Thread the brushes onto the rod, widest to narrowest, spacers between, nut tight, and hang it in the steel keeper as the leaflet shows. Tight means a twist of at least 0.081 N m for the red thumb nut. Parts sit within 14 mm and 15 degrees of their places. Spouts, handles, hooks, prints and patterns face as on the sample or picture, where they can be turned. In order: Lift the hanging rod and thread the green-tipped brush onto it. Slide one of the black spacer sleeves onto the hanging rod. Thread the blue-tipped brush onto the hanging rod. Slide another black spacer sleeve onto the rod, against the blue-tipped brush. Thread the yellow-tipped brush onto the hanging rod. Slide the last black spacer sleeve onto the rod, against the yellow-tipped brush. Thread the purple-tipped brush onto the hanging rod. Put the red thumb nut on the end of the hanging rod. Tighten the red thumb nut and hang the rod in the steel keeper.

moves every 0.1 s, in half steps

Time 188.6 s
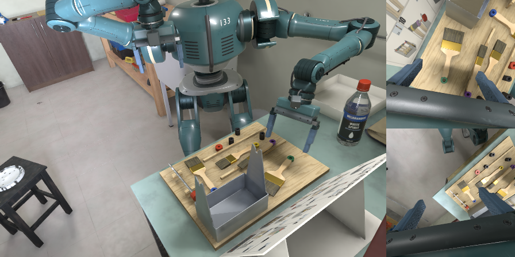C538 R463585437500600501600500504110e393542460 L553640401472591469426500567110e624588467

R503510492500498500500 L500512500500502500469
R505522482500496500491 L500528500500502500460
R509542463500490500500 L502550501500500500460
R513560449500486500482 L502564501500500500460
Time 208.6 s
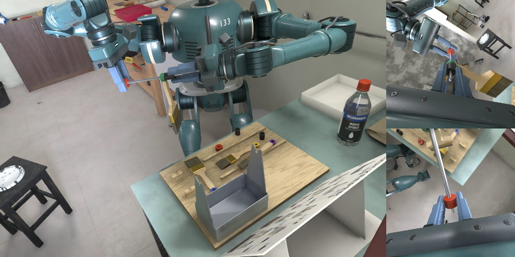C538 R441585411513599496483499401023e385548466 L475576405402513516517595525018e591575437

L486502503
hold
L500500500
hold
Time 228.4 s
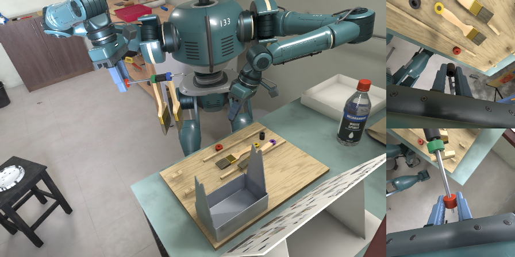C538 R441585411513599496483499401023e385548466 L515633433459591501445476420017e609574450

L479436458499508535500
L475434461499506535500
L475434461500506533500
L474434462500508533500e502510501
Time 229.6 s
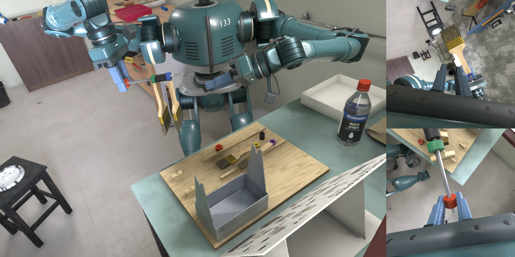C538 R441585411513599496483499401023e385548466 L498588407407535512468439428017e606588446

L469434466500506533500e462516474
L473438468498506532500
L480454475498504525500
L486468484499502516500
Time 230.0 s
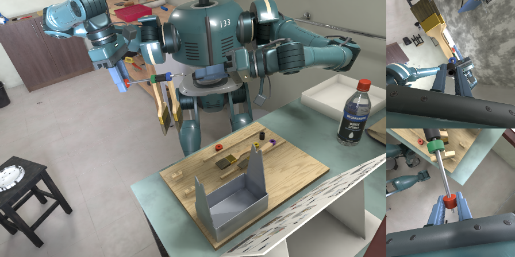C538 R441585411513599496483499401023e385549466 L492576401402515516478433429017e598592441

L494486494
L498496499501500503500
hold
hold
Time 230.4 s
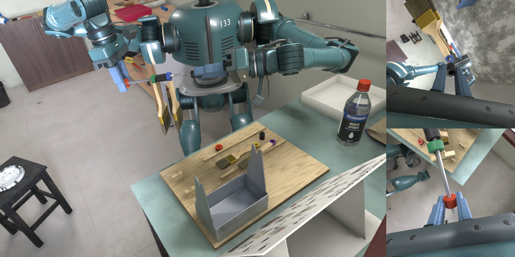C538 R441585411513599496483499401023e385549466 L492575401402513516480432429017e597593441

hold
hold
L490500505
L480500509
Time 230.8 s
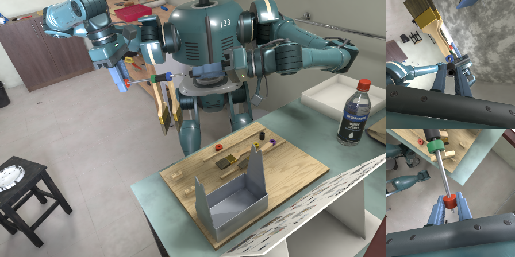C538 R441585411513599496483499401023e385549466 L490575401402513516480432429017e597592440

L477500509
L479502508
L480502506
L478502505
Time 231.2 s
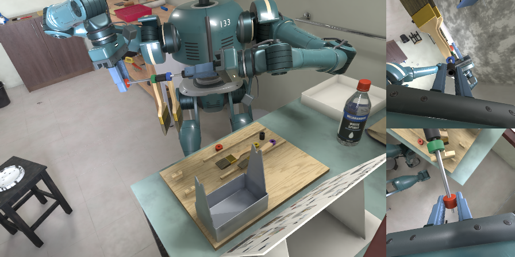C538 R441585411513599496483499401023e385549466 L486576403402513516480432429017e594592439

L471504505
L462504507
L458506506
L461506506
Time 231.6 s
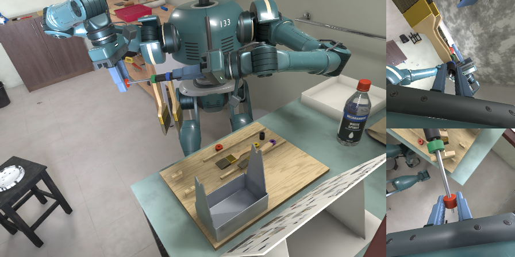C538 R441585411513599496483499401023e385549466 L477577404402513516479432429017e590592437

L465504506
L473502504
L486502503
hold
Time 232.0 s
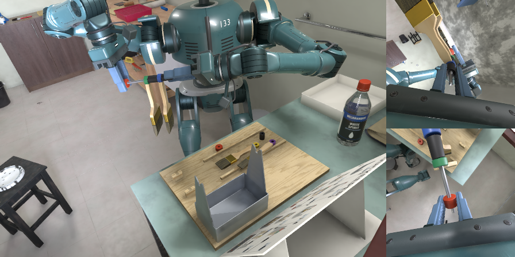C538 R441585411513599496483499401023e385549466 L473577405402513516480432429017e586592435

hold
L500500500
hold
hold
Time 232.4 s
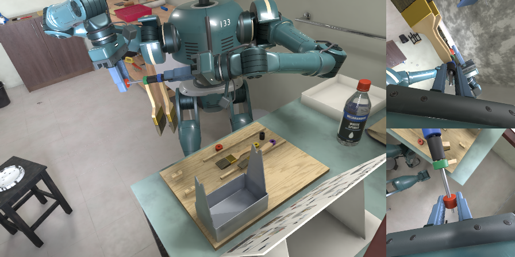C538 R441585411513599496483499401023e385549466 L473577405402513516480432429017e586592435

hold
hold
hold
hold
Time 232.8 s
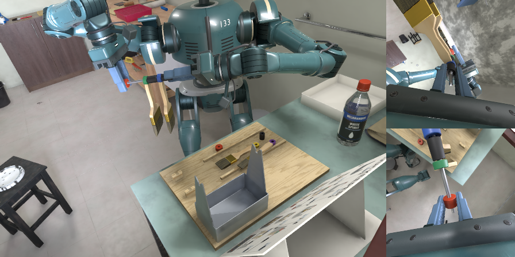C538 R441585411513599496483499401023e385549466 L473577405402513516480432429017e586592435

hold
hold
hold
hold
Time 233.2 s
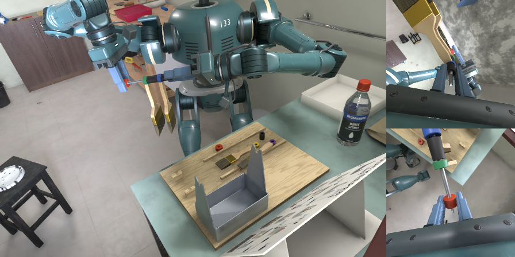C538 R441585411513599496483499401023e385549466 L473577405402513516480432429017e586592435

hold
L500500500500500500516
hold
hold
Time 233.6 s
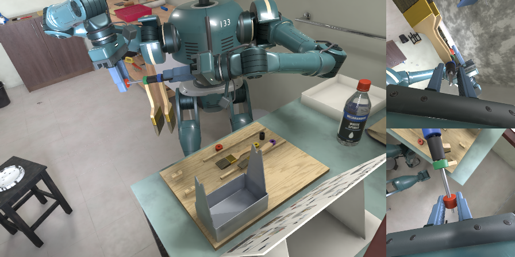C538 R441585411513599496483499401023e385549466 L473577405402513516480432429033e586592435

hold
L506498499
L518498497
L537496495
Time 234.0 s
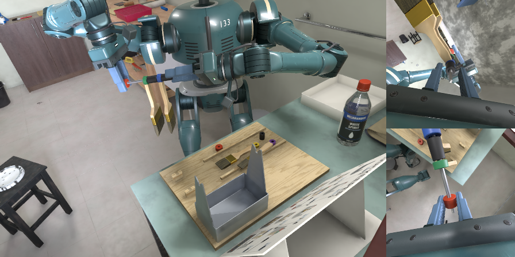C538 R441585411513599496483499401023e385549466 L475577404402513516480432429033e587592436

L559492490e537496517
L565500487495506497500
L554522487488514490500
L533540486481520485500
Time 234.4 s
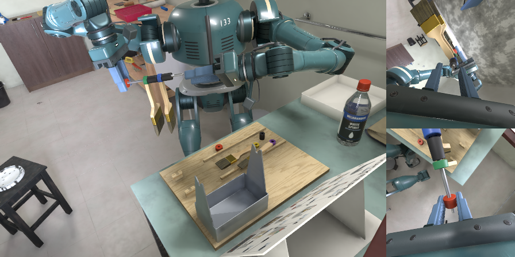C538 R441585411513599496483499401023e385548466 L488580402404519521472429435033e593592439

L516546489478522486500
L511548498476524485503
L513548506476524485500
L518548509476524485500
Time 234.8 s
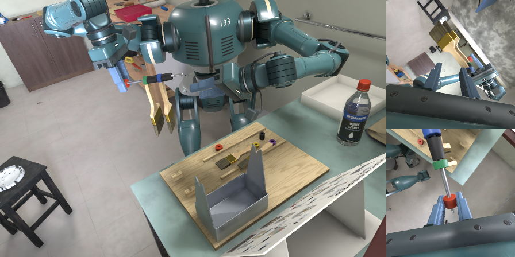C538 R441585411513599496483499401023e385548466 L491590402412534533454424455036e588592436

L519548512477524483500
L520548513476522482500
L522546514476522485500
L523546517476524485500
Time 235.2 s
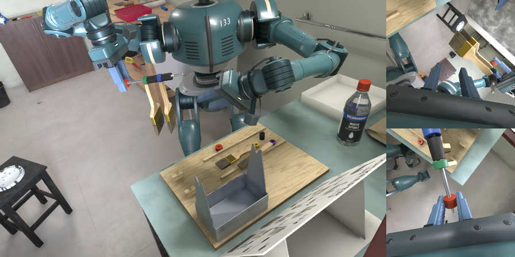C538 R441585411513599496483499401023e385548466 L496601405424550541438424479036e587591436

L523546517476524485500e499486497
L523546517476524485500
L525546516476522485500
L525544516477522483500
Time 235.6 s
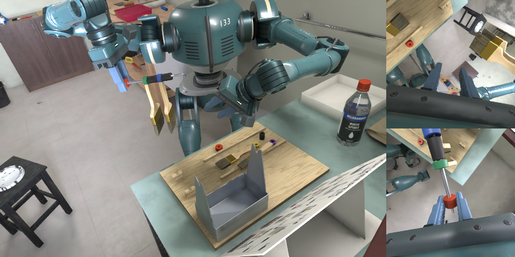C538 R441585411513599496483499401023e385548466 L501611408438566542428430504036e587589436

L526544514477524483500
L525546516476524485500
L525546516476524485500
L525544516477524483503
